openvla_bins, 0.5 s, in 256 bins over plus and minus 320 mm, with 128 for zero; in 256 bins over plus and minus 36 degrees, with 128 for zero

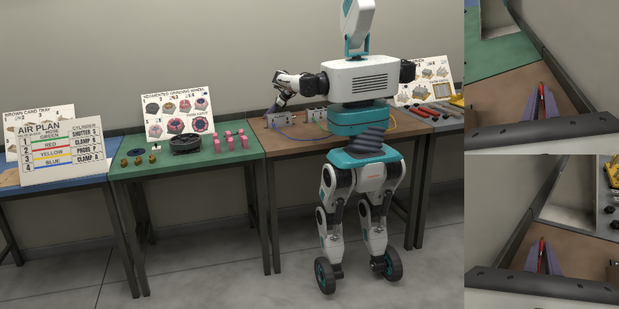R 940 -361 2422, 72 47 52, 34 41 -84, 14. L 223 -256 2363, -61 63 49, 18 -48 86, 14. Base. Camera 733, -10 -91 -39

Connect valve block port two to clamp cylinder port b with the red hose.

127 123 126 128 128 128 0 127 123 125 128 128 128 0 128 128 128
